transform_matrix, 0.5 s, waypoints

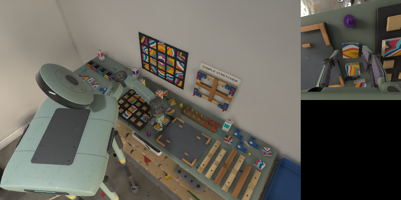R 316 -373 43, 0 0 -100, 72 70 0, 62. Base. Camera -377 -422 1162, 63 8 -77, 7 -100 -4
matrix: -0.697 0.717 0.000 0.316 0.717 0.697 -0.002 -0.373 -0.001 -0.001 -1.000 0.043; gripper: 0.062
base: 0.000 0.000 0.000

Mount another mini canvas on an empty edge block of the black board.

matrix: -0.698 0.716 -0.001 0.315 0.716 0.698 -0.002 -0.374 -0.001 -0.002 -1.000 0.025
